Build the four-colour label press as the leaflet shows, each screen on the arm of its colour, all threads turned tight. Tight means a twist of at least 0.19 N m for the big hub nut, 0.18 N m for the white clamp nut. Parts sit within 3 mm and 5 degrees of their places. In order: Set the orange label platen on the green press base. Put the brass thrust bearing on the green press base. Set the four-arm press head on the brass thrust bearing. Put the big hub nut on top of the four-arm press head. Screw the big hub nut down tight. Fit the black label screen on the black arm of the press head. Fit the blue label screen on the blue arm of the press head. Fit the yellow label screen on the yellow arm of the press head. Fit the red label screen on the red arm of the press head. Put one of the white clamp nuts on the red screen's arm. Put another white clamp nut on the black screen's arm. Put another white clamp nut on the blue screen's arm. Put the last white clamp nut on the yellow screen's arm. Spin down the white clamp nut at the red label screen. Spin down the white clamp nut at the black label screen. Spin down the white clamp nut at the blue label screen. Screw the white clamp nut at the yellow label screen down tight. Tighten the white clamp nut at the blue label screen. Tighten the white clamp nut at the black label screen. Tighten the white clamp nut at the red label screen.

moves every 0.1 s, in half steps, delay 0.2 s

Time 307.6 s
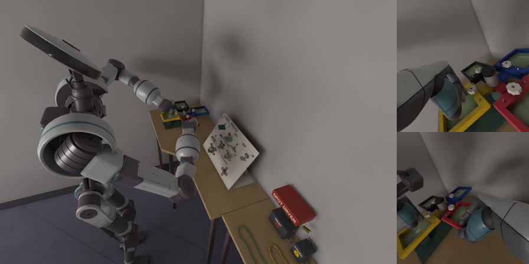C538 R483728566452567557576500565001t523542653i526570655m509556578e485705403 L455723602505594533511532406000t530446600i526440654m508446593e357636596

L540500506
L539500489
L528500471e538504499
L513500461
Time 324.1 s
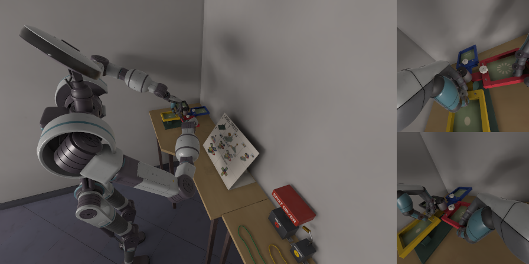C538 R483728566452567557576500565001t523542653i526570655m509556578e485705403 L462723602500600500424500435014t523459653i534424654m508427653e333628593

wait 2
Lt497479493i498510497m500507497
Lt499493498i499503499m500502499
Lt501500500i500499500m500499500
Lt500501500
Li500499500m500499500
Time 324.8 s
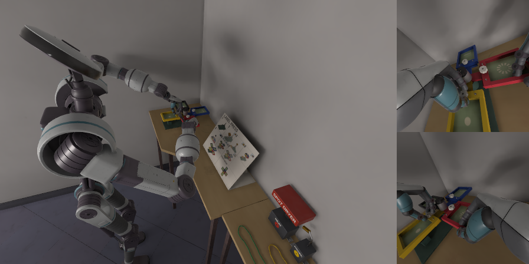C538 R483728566452567557576500565001t523542653i526570655m509556578e485705403 L462722602500600500423500436017t523462653i534423654m507427653e333628593

Lt500499499i500499500m500499500
Lt500501499i500497500m500497500
Lt499505499i500493500m500490500
Lt499506500m501488500
Lm501492500
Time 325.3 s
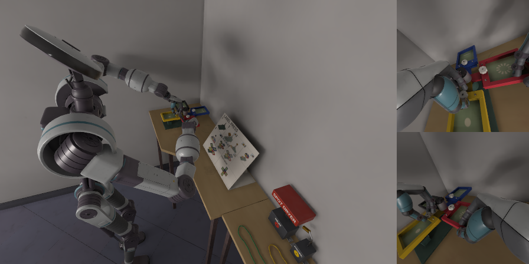C538 R484728566452567557576500565001t523542653i526570655m509556578e485705403 L462723602500600500423500436022t522464653i534421654m507424654e334628593

Lt499501501m501498501
Li500498501
Lt500499500i500498501
Li500498501
